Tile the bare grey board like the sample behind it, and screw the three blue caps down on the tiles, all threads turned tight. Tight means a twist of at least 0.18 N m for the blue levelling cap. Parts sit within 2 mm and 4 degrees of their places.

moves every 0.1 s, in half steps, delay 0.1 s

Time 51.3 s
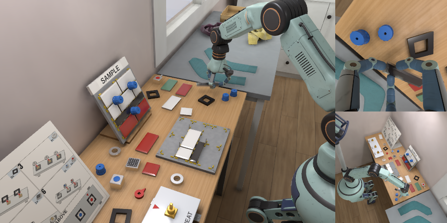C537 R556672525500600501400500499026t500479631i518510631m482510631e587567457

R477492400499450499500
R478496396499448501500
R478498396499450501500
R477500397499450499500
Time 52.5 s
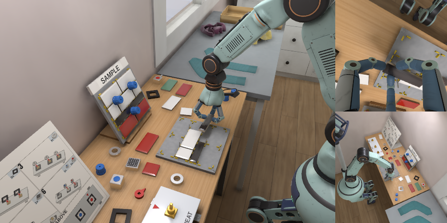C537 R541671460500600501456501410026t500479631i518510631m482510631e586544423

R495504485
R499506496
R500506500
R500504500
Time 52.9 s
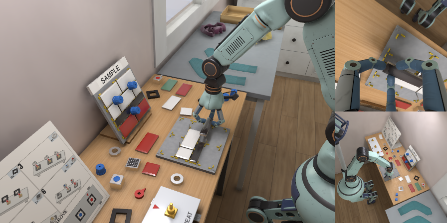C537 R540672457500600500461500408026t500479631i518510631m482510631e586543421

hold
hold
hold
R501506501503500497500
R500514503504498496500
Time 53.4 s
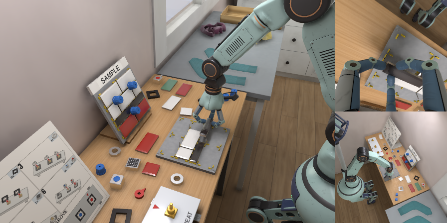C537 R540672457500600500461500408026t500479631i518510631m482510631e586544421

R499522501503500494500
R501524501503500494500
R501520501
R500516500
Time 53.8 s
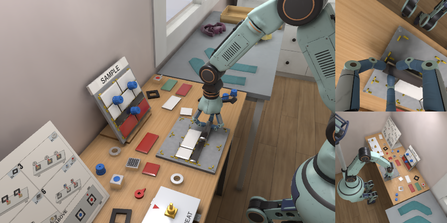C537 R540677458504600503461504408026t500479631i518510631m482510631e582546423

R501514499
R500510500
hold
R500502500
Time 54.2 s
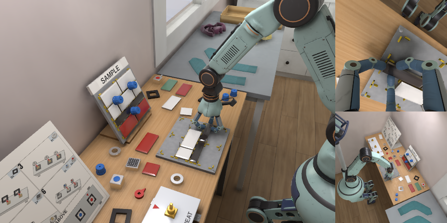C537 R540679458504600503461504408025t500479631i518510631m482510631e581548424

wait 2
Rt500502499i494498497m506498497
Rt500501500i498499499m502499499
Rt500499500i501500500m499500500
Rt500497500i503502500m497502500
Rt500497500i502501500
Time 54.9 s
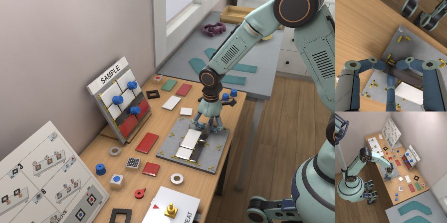C537 R540679458504600503461504408028t500479631i519510632m481510632e581548424

R500500500m499501500
Rt500496501i502501500m498501500
R500498500t500496501
Ri502502500m498501500
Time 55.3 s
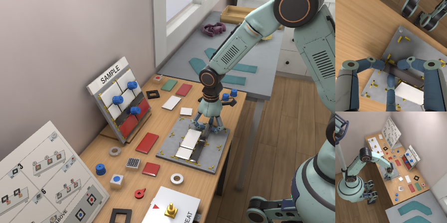C537 R540679458504600503461504408033t500475631i521512632m479512632e581548424

R500496500m498501501
R500496500t500499501i501501501m499501501
R500496500i501501501m499501501
hold
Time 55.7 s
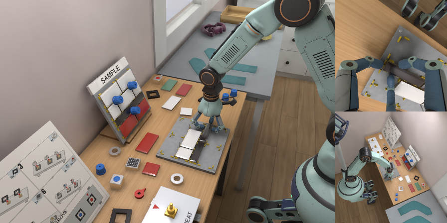C537 R540679458504600503461504408038t500473632i523513632m477513632e581547423

hold
hold
R500494500
R500486500
R500472500
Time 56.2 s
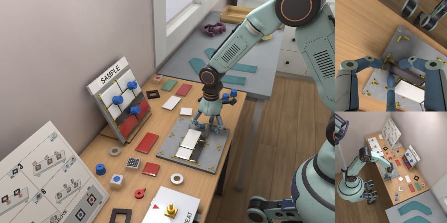C537 R540678458504600503461504408039t500472632i523514633m476513633e581547423

R499460501t500495501i505503501m495503501
R494458506t500492507i511506511m489507511
R489464517500496500500t500486512
R478474534499492501500i510505510m490506510
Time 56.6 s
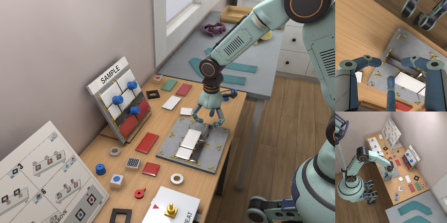C537 R539669459504600503462504408053t500467637i530518639m470518639e585544421

R466486550499490501500t500494506
R455494567497486503500t500496503
R448500577497484503500t500499501
R445502580499482504500t500500499
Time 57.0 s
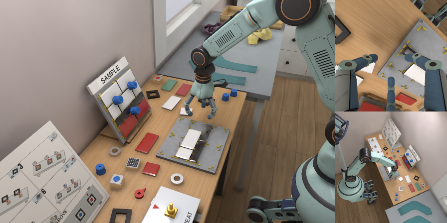C537 R531666471502600501470502405071t500457646i538521645m462522645e583547425

R449500576499484504500t500500499
R459502560500486503500
R470508543500490503500
R482516527
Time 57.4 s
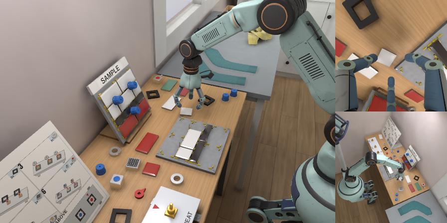C537 R521667486500600500481500402071t500457645i538521645m462522645e576556435

R492522514500498500500
R497520503
R499514499
R500508500
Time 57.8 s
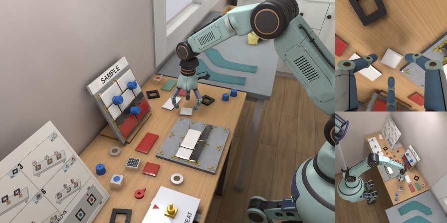C537 R519671488500600500483500401071t500457645i538521645m462522645e573561438

hold
hold
hold
R500514500
R501530501
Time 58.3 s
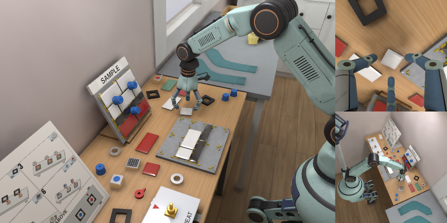C537 R519672488500600500483500401071t500457645i538521645m462522645e573561438

R501536501
R500534500
R500524500
R500514500t500503498i498499498m502499498
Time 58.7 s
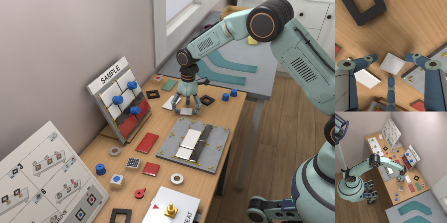C537 R520679489500600500483500401071t500457645i538521645m462522645e571564440

R500508500t500504499i494497499m505497499
R500508500t500508499i490495498m510494498
R500508500t500510497i486492496m515491496
R500510500t500510497i487493496
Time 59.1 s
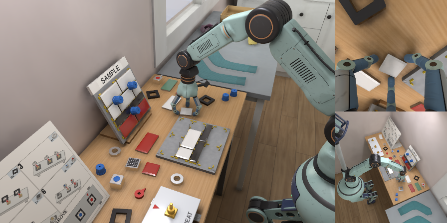C537 R519680489500600500483500401064t500461644i534520644m465520644e570565440

hold
hold
R501508501t500501500
hold
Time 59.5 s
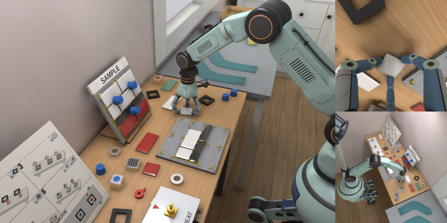C537 R519681488500600500483500401051t500469641i531515642m469515642e570565440

hold
R501504501
R501498501
R500488500
R500478500
R501466496
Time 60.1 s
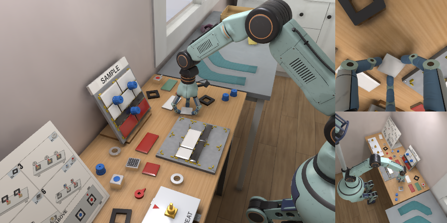C537 R520680489500600500483500401050t500469642i530515642m469515642e571565440

R504460490500502500500t500501499
R509462473500506500500
R516468452500512500500m510499498
R524476429500516500500
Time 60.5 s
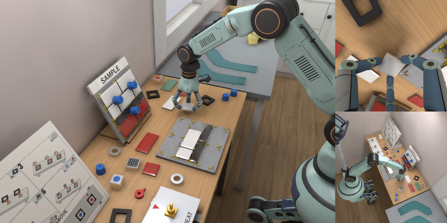C537 R521672486500600500481500402050t500469641i530515642m469515642e574559437

R531482413500520500500
R529490412499520499500
R525496422499518499500
R519500443499512499500
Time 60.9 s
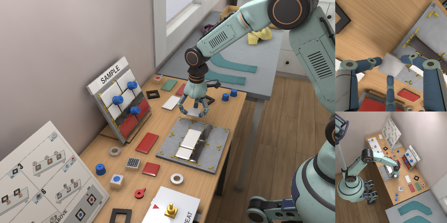C537 R526668468499600501468500405050t500469641i531515642m469515642e580549426

R512502464499508499500
R507504484m509498497
R501508496
R500506500
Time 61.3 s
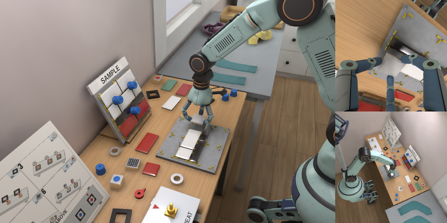C537 R529668460500600500461500408050t500469641i531515642m469515642e582546422

Rt500501500
R500500500
hold
hold
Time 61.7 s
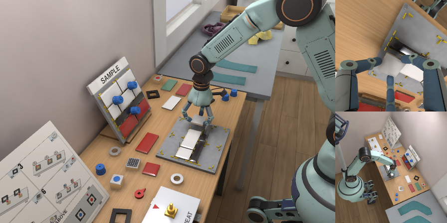C537 R529669459500600500461500408050t500469641i531515642m470515642e581547422

R499506501490500499500
R499514504482500496500
R497520506482500496500
R497522503486500497500i491499498
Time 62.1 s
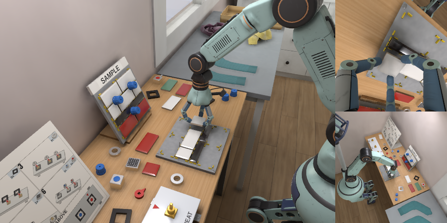C537 R529671460502600493461494408050t500469641i531515642m470515642e580549425

R499520501
R501516501497500500500
R500512500
R500508500
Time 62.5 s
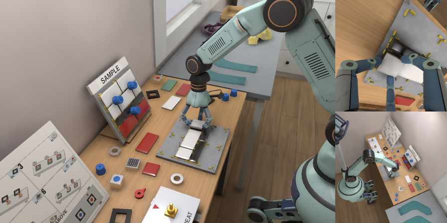C537 R529675460503599486461489409050t500469641i531515642m470515642e577552429

R500504500
R500502500
Ri490498497m509498498
hold
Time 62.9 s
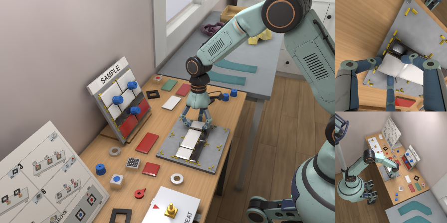C537 R529676460503599486461488409050t500469641i531515642m470515642e576553429

hold
Ri495499499m504499499
R500498500t500500501i500500501m501500500
R500494500t500498503i502501503m498501503
R500492500t500496505i503502503m497502504
R500492500t500494505i503502503m496502504
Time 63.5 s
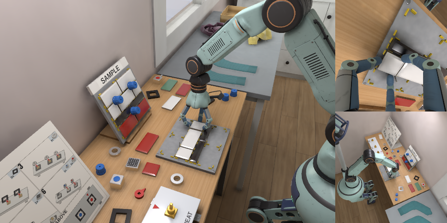C537 R529675460503599486461488409053t500468643i533515644m468516644e576553429

R500494500t500492503i504504502m496504502
Rt500492501i504505501m496504501
Rt500493500m496504500
Ri503503500m497503500
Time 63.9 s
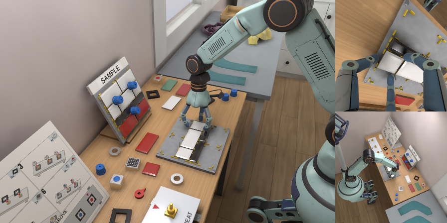C537 R529674460503599486461488409067t500459647i537520647m463520647e577552429

Rt500497500i502502500
R500498500m499502500
R500492500
R500486500
R500474500
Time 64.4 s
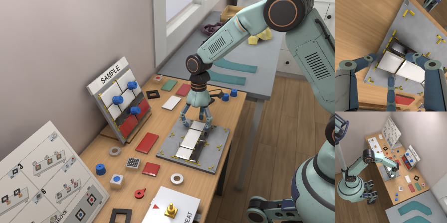C537 R529674460503599486461488409074t500455647i539522647m461522647e577552428

R500466500t500501500i499500500m501499500
R493470499t500505499i494497499m506497499
R483482495501500499500t500501499i499500500m500499500
R464492488503500500500t500505499i494497499m505497499
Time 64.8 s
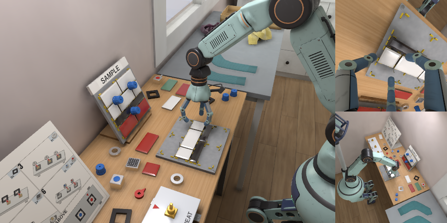C537 R528668460503599486461489409072t500456647i538522647m462522646e580549427

R443498481504500501500t500499499i501501499m499501499
R425500475507500501500
R409500471507500501500
R405500469509502503500
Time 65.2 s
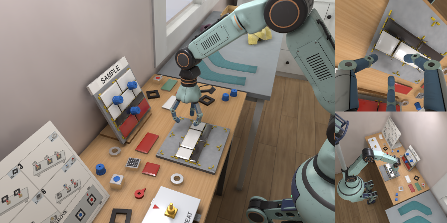C537 R516666456502599490461492408068t500458646i536521645m464521645e575552425

R403500471509502503500i501500500m499500500
R406500471509500503500
R409500471507500504500
R426502476506500503500
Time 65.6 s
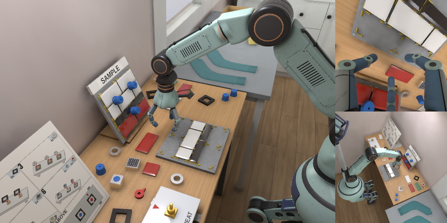C537 R495667450502600496460497408070t500457645i537521645m463522645e564560422

R446506481504500501500
R467516491503500503500
R484522496
R496520499
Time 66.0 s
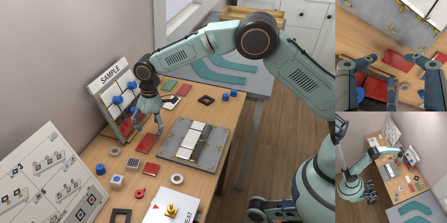C537 R483668446500600500460500408070t500457645i537521645m463521645e557568420

R499514499
R500508500
R501504501
R501502501
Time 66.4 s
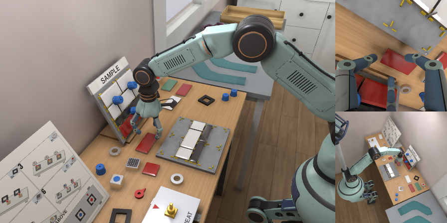C537 R482672445500600500460500408070t500457645i537521645m463521645e556569420

hold
hold
R500516500
R499530499500502500500
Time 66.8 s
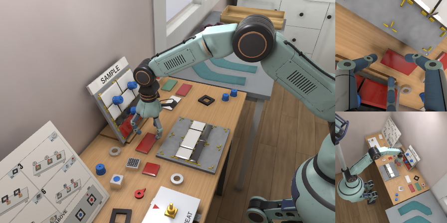C537 R482672446500600500460500408070t500457645i537521645m463521645e556569420

R499536499
R500534500
R501524501
R500514500t500503497i498499498m502499498
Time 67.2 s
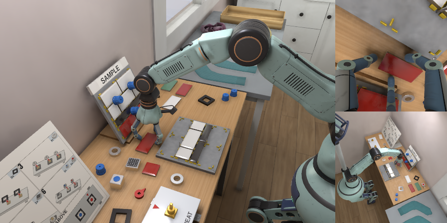C537 R482680445500600500460500409070t500457645i537521645m463521645e554573421

R500508500t500504499i495497499m505497499
R500508500t500509499i489494498m510494498
R500508500t500511498i485492496m515492496
R500510500t500510497m512493496
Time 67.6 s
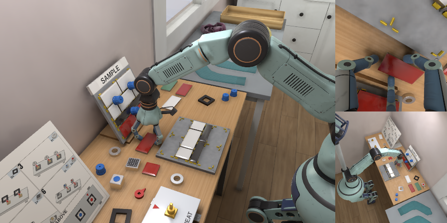C537 R482680446500600500460500409059t500461644i532518644m468518644e554573421

R500510497
Rt500502499i491497497
Ri491498498m509498498
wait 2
R501504501
R501498501
R500488500
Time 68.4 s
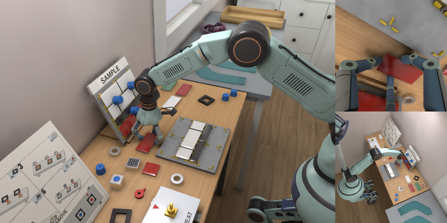C537 R482681445499600500460500409051t500468642i531515642m469515642e553573421

R501478499
R506466500
R513460501
R531460502
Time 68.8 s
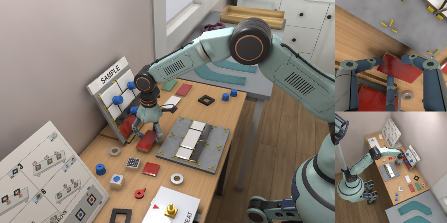C537 R482676445500600500460500409051t500468642i531515643m469515643e555571421

R551464505
R577474507
R595482508500498500500
R605490509
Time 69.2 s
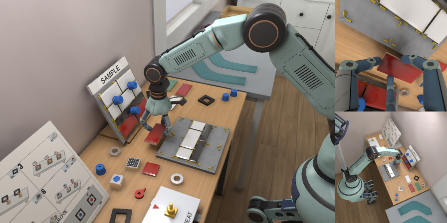C537 R493669446499600500460500409051t500468642i531515643m469515643e563560420

R608496509
R609498511m510498497
R608498509
R606500508
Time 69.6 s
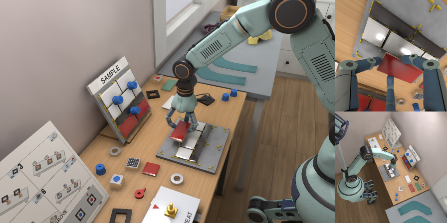C537 R517668448499600500460500408051t500468642i531515643m469515643e577548419

R605500509
R595500508500498497500i490498497
R582500507
R559500505
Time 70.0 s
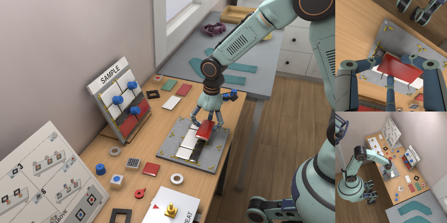C537 R539668450499600500461500408051t500468642i531515643m470516642e589541417

R538500504
R517504503
R504508501
hold
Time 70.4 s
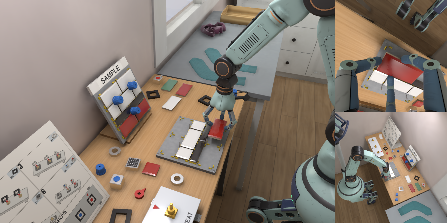C537 R549668451500600500461500408051t500468642i531515643m470516642e593538416

R500502500
hold
hold
R500508500502500510500
R500514497502500521500
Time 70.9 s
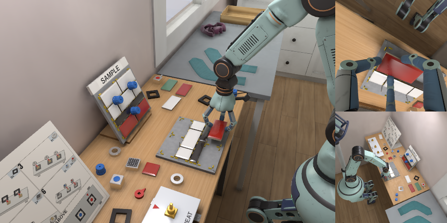C537 R549669451500600500461500408051t500468642i531515643m470516642e593539416

R503520497502500521500t500501500i490499497
R503522500503500517500
R501522501
R501518501i490498497
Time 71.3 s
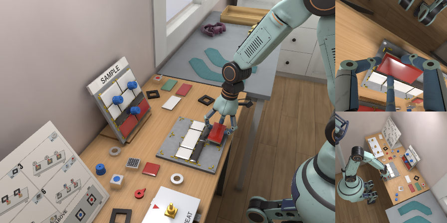C537 R549673451486599502462497408051t500468642i530515643m469516642e594538416

R500512500
R500506500m510498497
R500504500
hold
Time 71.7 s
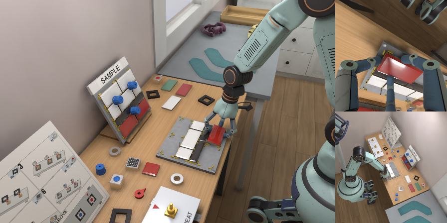C537 R549676451485599502461497408051t500468642i530515643m469516642e592540418

R500502500
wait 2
R500500500t500501500i495499499m505499499
R500498500t500500499i500500501m501500500
R500496500t500498503i502501503m498501503
R500492500t500496506i503502504m497502504
